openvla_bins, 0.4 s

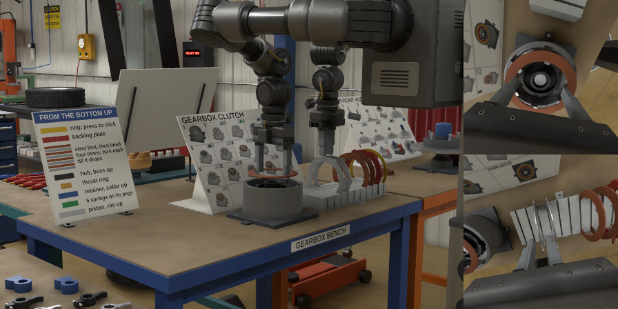R 278 -11 1916, 0 99 16, 72 -11 69, 22. L 111 41 1760, 0 99 16, 70 12 -71, 85. Camera 1268, 0 -99 -16

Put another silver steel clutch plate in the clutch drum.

128 143 131 128 128 128 0 128 145 132 129 126 128 255
